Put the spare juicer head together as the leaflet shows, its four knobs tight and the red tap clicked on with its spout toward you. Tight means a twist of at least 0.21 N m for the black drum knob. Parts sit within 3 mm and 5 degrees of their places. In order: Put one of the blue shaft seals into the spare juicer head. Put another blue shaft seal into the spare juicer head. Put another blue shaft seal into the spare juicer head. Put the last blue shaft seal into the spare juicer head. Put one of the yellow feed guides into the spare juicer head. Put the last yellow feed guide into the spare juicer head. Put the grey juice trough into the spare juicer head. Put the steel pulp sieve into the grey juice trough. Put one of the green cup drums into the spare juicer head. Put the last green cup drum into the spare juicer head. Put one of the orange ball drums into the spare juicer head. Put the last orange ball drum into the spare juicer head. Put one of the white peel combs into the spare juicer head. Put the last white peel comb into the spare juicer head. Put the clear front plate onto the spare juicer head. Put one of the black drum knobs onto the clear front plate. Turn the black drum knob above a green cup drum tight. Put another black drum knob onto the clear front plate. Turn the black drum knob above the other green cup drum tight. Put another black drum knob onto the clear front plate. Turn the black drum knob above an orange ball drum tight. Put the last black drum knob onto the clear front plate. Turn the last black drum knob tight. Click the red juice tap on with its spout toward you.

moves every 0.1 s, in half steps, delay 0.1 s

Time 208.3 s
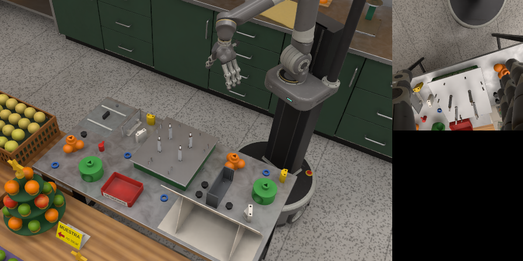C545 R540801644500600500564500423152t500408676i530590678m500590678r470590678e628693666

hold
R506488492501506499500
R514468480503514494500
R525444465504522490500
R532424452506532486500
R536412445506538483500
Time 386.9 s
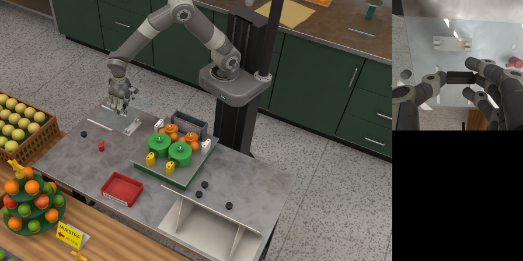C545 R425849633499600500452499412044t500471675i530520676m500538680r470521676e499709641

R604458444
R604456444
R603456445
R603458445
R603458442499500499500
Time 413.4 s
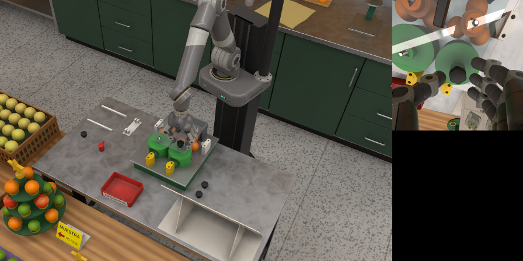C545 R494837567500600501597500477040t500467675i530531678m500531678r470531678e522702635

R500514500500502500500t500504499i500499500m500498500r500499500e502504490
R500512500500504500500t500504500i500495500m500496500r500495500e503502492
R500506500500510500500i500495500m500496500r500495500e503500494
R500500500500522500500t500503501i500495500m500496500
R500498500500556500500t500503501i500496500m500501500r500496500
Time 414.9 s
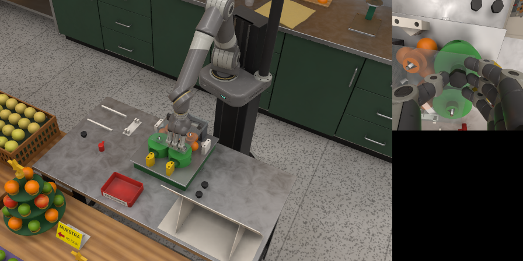C545 R494840567500600500442501419027t500475675i530519677m500525678r470519677e532702628

R499500499500604500500
R499500499500604500500
R497500500500606500500e527504485
R497500500500606500500
R497500500501606501500
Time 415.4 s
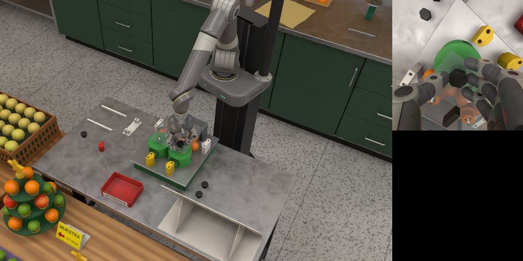C545 R494840567500600500400500507027t500475676i530519677m500525678r470519677e538703625

R499500501501606501500
R499500501500608500500
R499500501500610500500
R499500501500610500500t500508498i500499500m500493498r500499500
R499500501500610500500
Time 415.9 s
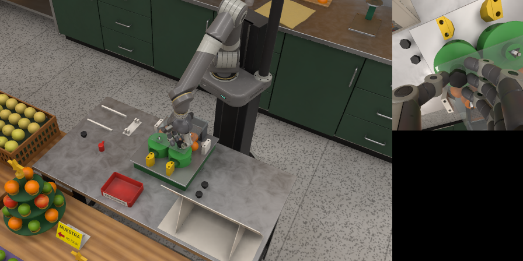C545 R494840567500600500457500590027t500475676i530519677m500525679r470519677e545705621

R499502501501610501500
R499502501501610501500
R500500503500610500500
R500500503500596500500
R500500503500554500500
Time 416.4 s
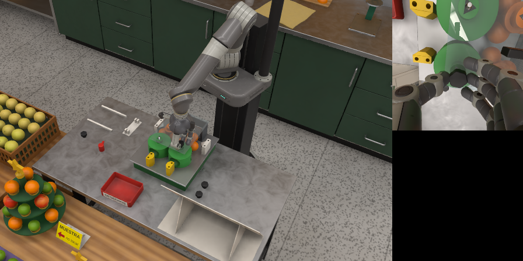C545 R494840567500600500557500582026t500475676i530518677m500525679r470518677e555709615

hold
hold
R501498501t500506498m500494498
R501494501t500503499m500497499
R501490501500492500500t500499500m500501500
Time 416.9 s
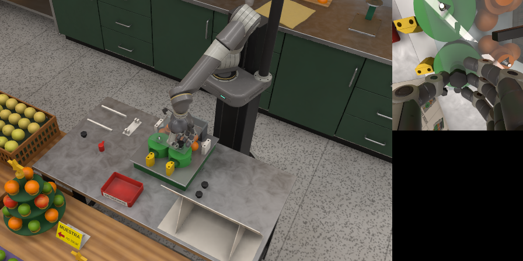C545 R494840567500600500569500573027t500475676i530518677m500525679r470518677e556709614

R501488501500478500500t500498500i500502500m500502500r500502500
R500488503500440500500t500497500i500504500m500503500r500504500
R500490500500406500500t500496500i500505500m500504500r500505500
R499494499500392500500t500493500i500510501m500506500r500510501
R500498500500388500500t500495500i500509501m500504500r500509501
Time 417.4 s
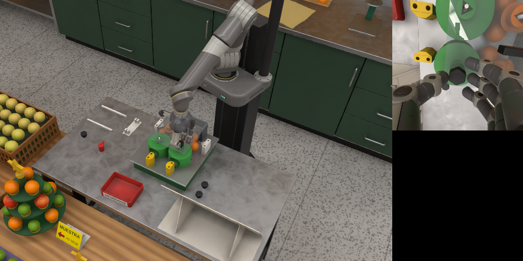C545 R494837567500600500521500598034t500471676i530522677m500529679r470522677e549705620

R500500500500388500500i500508501
R500500500500390500500m500500499r500504500
R500498500500392500500
R500498500500394500500
R500500500500394500500
